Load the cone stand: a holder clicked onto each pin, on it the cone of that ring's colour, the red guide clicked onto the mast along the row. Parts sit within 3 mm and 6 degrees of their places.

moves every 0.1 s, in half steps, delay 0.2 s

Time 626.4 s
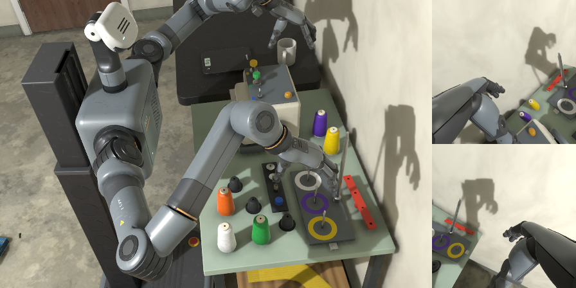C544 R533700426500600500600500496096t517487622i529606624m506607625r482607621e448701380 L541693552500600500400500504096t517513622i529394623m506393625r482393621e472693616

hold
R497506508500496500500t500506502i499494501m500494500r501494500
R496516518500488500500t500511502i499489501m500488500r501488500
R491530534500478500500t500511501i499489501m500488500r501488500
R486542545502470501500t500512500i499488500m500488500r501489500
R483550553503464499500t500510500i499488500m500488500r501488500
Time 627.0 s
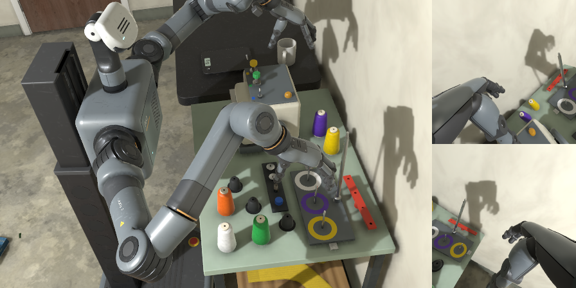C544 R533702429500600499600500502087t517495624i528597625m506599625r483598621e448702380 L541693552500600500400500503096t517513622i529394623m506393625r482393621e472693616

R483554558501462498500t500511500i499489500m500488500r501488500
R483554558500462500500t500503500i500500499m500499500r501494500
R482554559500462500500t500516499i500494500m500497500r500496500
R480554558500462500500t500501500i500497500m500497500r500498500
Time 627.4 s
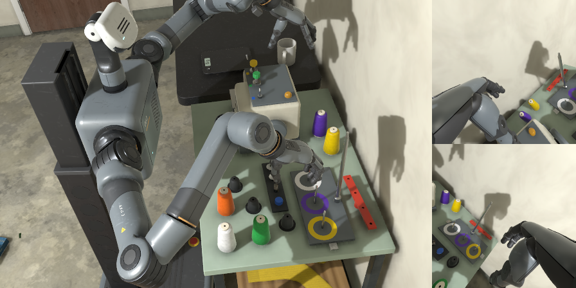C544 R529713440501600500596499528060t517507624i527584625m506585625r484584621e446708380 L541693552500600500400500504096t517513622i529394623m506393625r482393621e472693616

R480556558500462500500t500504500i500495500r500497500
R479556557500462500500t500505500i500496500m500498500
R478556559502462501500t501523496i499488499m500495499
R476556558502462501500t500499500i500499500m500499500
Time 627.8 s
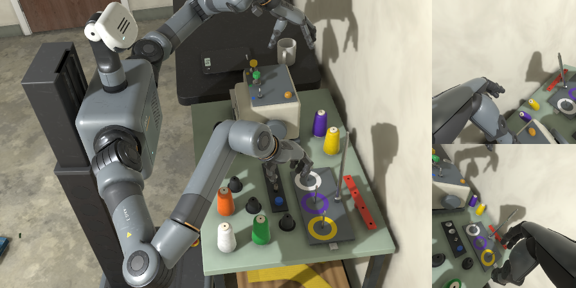C544 R525725453500600500584500554052t517513624i527581625m506582625r484581621e448715381 L541693552500600500400500504096t517513622i529394623m506393625r482393621e472693616

R473556559500460500500i500503500m500499500
R471556558500462500500
R469556558500462500500
R469558558500462500500
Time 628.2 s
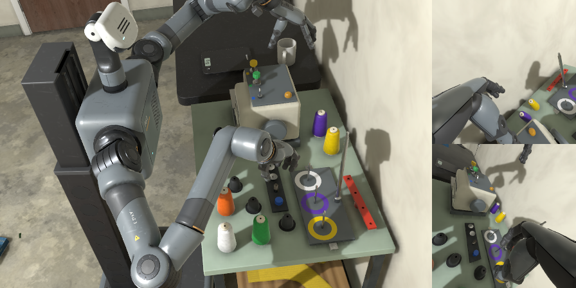C544 R520737465500600500565500576047t517516624i526579625m506580625r484581621e450722383 L541693552500600500400500504096t517513622i529394623m506393625r482393621e472693616

R467556557500462500500
R465556556502462501500
R463556557502462501500
R461558556500462500500
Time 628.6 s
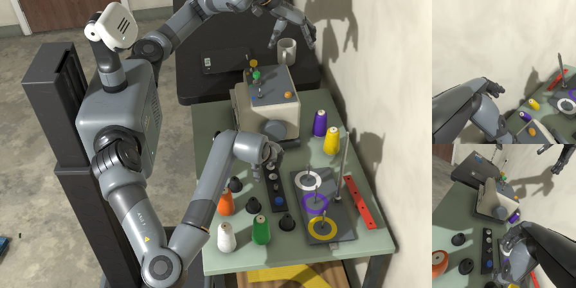C544 R513750478500600500541500591051t517513624i527580625m506580625r484581621e453729387 L541693552500600500400500504096t517513622i529394623m506393625r482393621e472693616

R461558556501462498500
R459558555500462500500
R455558554500462500500
R456556553500462500500
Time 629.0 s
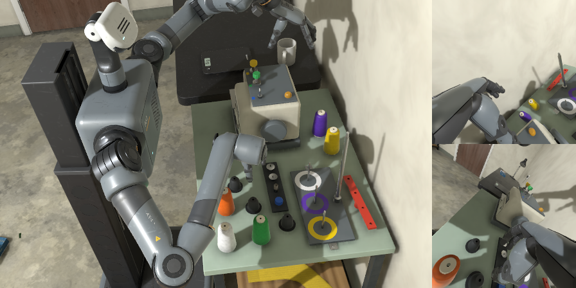C544 R504762490500600500514500599051t517513624i527580625m506580625r484581621e457736392 L541693552500600500400500504096t517513622i529394623m506393625r482393621e472693616

R455554550500464500500
R461544540500470500500
R470532529502478501500
R482518517503488499500
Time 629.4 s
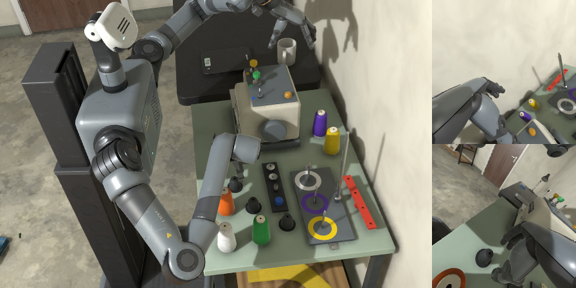C544 R495774501500600499486501599051t517513624i527580625m506580625r484581621e461742399 L541693552500600500400500503096t517513622i529394623m506393625r482393621e472693616

hold
R499500502500498500500
hold
R500500500
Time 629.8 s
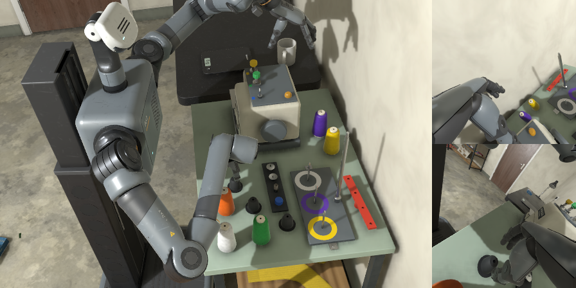C544 R492777504500600500478500598051t517513624i527580625m506580625r484581621e462744402 L541693552500600500400500504096t517513622i529394623m506393625r482393621e472693616

R499512497
R498528492
R496542491
R497552493
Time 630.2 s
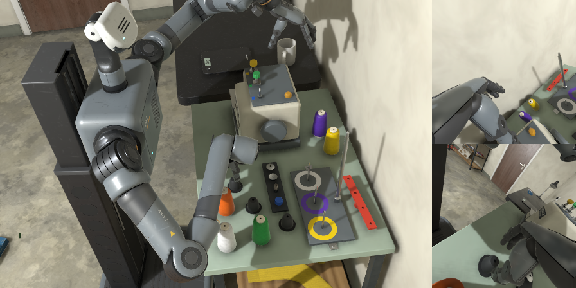C544 R492779503500600500478500598051t517513624i527580625m506580625r484581621e462745402 L541693552500600500400500504096t517513622i529394623m506393625r482393621e472693616

R499550497
R500542500
R499526502
R500512500
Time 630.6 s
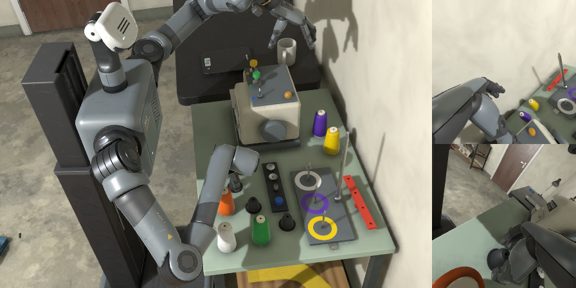C544 R492790502500600500478500598051t517513624i527580625m506580625r484581621e458748402 L541693552500600500400500504096t517513622i529394623m506393625r482393621e472693616

R500502500
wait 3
Rt500504500i500497500m500497500r500497500
Rt500510500i499491500m500491500r501491500
Rt500512500i499488500m500488500r501488500
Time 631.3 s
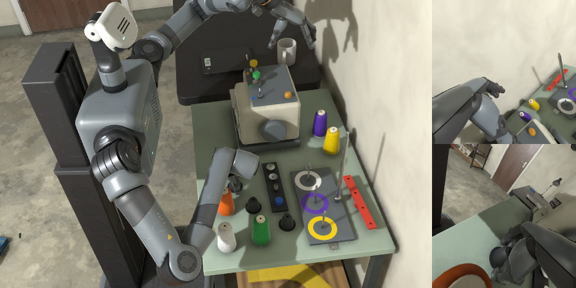C544 R492792502500600500478500598051t517513624i527580625m506580625r484581621e458748402 L541693552500600500400500504096t517513622i529394623m506393625r482393621e472693616

Rt500512500i499488500m500488500r501488500
Rt500510500i499490500m500490500r501494500
Rt501512497i500494499m500498499r500496500
Rt503530489i499486495m500494497
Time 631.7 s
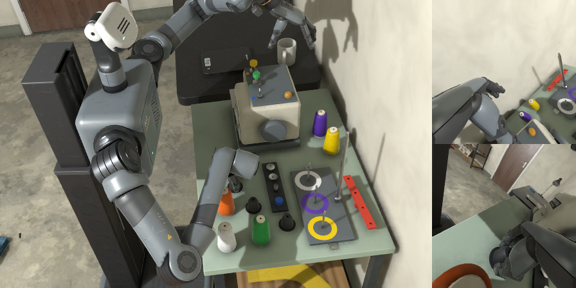C544 R492792502500600500478500598029t517523624i526569625m506569625r486568621e458748402 L541693552500600500400500504096t517513622i529394623m506393625r482393621e472693616

Rt506545477i498477490m500489494
R500496500t506542479m500487494
R502482501500502500500t506542479i498471489m500481493r500497500
R509464501500506500500t507540481m500479493
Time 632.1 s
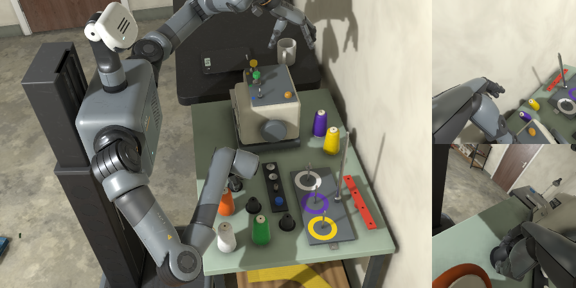C544 R492792502500600500478500598026t516528622i526570625m506571625r486566621e458748402 L541693552500600500400500504096t517513622i529394623m506393625r482393621e472693616

R531452500500514500500i497470488r500497500
R554448500500522500500t508541480
R573446503500526500500
R583446502500528500500t508539481i498472490m500481493
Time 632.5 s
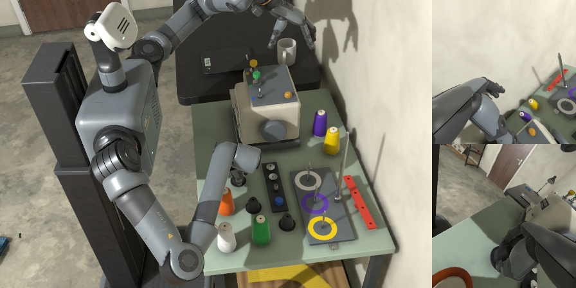C544 R496784502500600500485500599025t515528623i526569625m506571625r486563621e459747402 L541693552500600500400500504096t517513622i529394623m506393625r482393621e472693616

R588448503500530500500
R591450502500530500500t508538482i498473490
R591454502500530500500
R593460501498528499500t507537483m500482493
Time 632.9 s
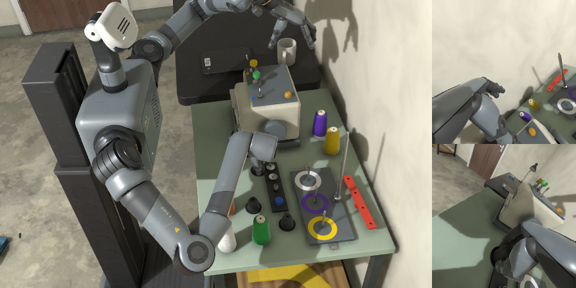C544 R516771503500600500509500600025t516528623i526569625m506571625r486562621e469742406 L541693552500600500400500503096t517513622i529394623m506393625r482393621e472693616

R596468501498528499500i498474490m500483493
R597476499501526498500t506536484
R593486499501524498500t505536484
R584496500501522498500
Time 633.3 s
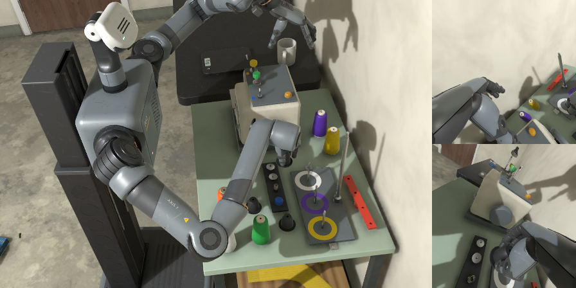C544 R534764503499600500527501596025t517528623i526569625m506570625r486562621e476738411 L541693552500600500400500503096t517513622i529394623m506393625r482393621e472693616

R566504501499518497500
R542508500499512497500
R519506500t506537483
hold
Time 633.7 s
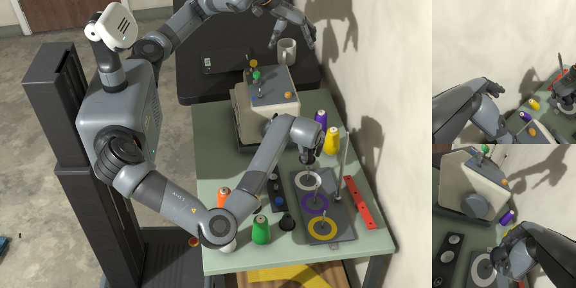C544 R551764503500600500541500591025t517528623i526569625m506570625r486562621e482736418 L541693552500600500400500503096t517513622i529394623m506393625r482393621e472693616

hold
hold
hold
R497510498
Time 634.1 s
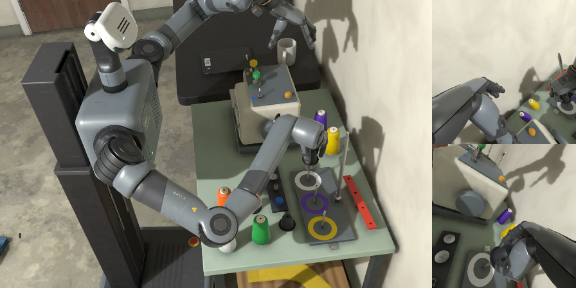C544 R552764503500600500542500591025t517528623i526569625m506570625r486562621e482736419 L541693552500600500400500504096t517513622i529394623m506393625r482393621e472693616

R494520499
R494522499
R498520499
R500518500
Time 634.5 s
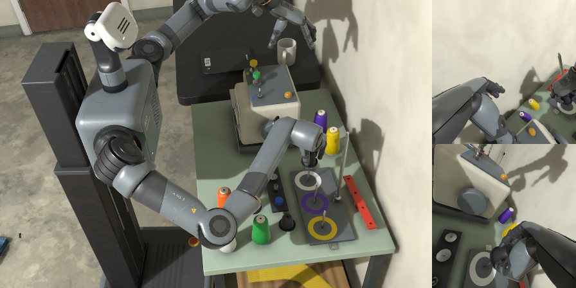C544 R551767503500600500542500591025t517528623i526569625m506570625r486562621e481737419 L541693552500600500400500504096t517513622i529394623m506393625r482393621e472693616

R500518500
R499510502
hold
hold
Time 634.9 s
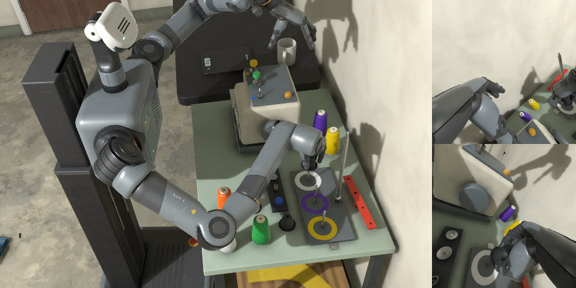C544 R551771503500600500542500591025t517528623i526569625m506570625r486562621e480738419 L541693552500600500400500504096t517513622i529394623m506393625r482393621e472693616

R497520501
R498542499
R498554499
R497556501
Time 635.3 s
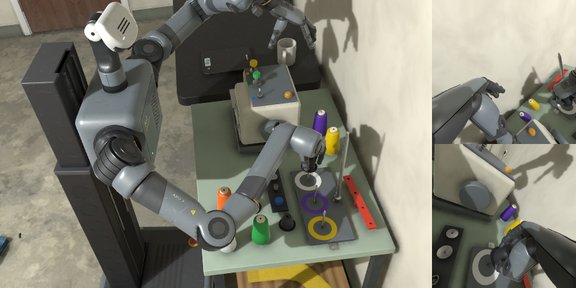C544 R551773503501600500542500591025t516527623i526569625m506570625r486562621e480739419 L541693552500600500400500504096t517513622i529394623m506393625r482393621e472693616

R497546501
R497534501
R497532501t507539482i498474490m500483493
R498538499t507541481i498473490m500482493
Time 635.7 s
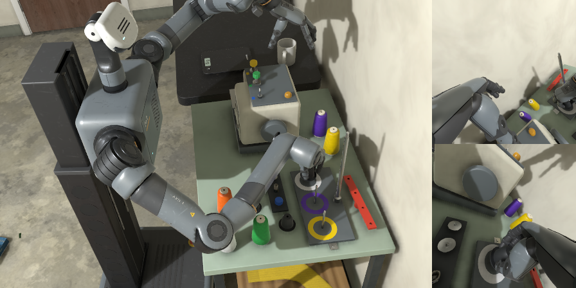C544 R551783503501600501542499591025t516527623i525568624m506570625r486562621e478743420 L541693552500600500400500504096t517513622i529394623m506393625r482393621e472693616

R498538499
R498546499t507544478m500484495
R498554499
R498544499
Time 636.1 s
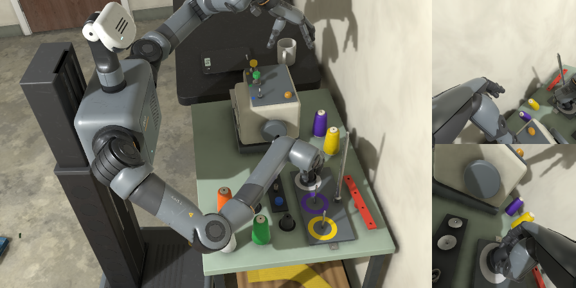C544 R551786503502600501542498591025t515527623i525568624m506570624r486562621e477744420 L540693552500600500400500504096t517513622i529394623m506393625r482393621e472693616

R497534498
hold
hold
R498522499
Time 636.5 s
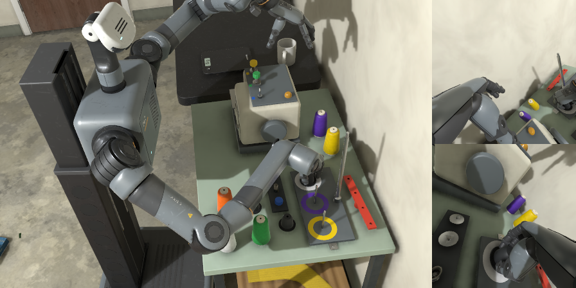C544 R551789503502600501542498591025t515527623i525568624m506570624r486562621e477745421 L540693552500600500400500504096t517513622i529394623m506393625r482393621e472693616

R498510499
R498502499t508543479
R498494499
R498492499t507542479i498474490
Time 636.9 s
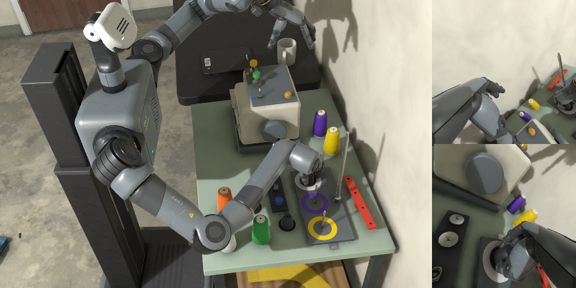C544 R551789503501600501542499591025t515527623i525568624m506570625r486562621e477745421 L541693552500600500400500503096t517513622i529394623m506393625r482393621e472693616

Rt507541480i498475490m500484494
Rt507540481i498475491
hold
Rt505531488i498481494m500488496
R499496502t502511498i499493499m500496499
R499500502t500499500i500501500m500501500r500501500
Rt500499500i500501500r500502500
R498500499t500499500i500502500m500502500r500503500
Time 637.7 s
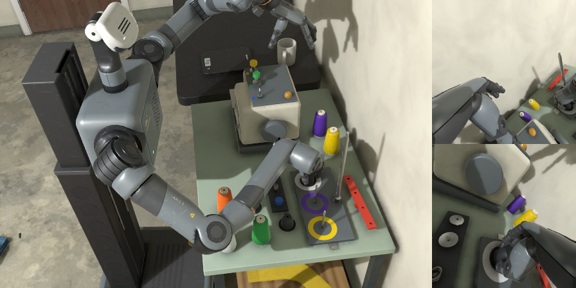C544 R551789503500600501542499591026t515526623i525568625m506570625r486562621e477745421 L542693552500600500400500503096t517513622i529394623m506393625r482393621e472693616

Rt500499500i500502500m500502500r500503500
R498496499t500494500i501505500m500506500r499507500
R498478499t501488499i501511499m500512499r499512500
R500458500t502489500i501510500m500509499r499512500
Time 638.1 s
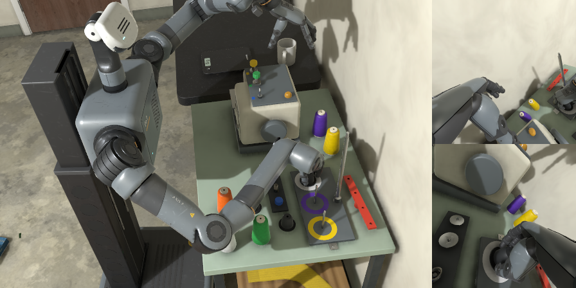C544 R551788503500600500542500591032t514524623i526571625m506573625r486565621e477745421 L541693552500600500400500504096t517513622i529394623m506393625r482393621e472693616

R500438500500496500500t502493500i500505500m500504499r499510500
R494424501499490502500m500499500
R474420505500480500500t501500500m500498500
R450428502500472500500
